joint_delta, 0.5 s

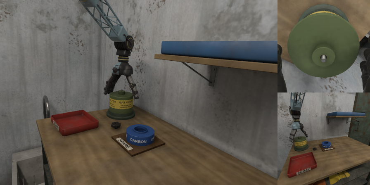R joints -8 58 11 67 -11 56 -97, 880 204 133, -1 0 -100, -47 88 0, 152, tips 0 -93 176, 30 90 178, 0 91 178, -30 90 178. Torso joints 591. Camera 360 -614 379, 60 76 -24, 79 -61 6

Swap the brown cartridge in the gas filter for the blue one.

R500509499502498487501499t500502500i500500500m500500500r500500500
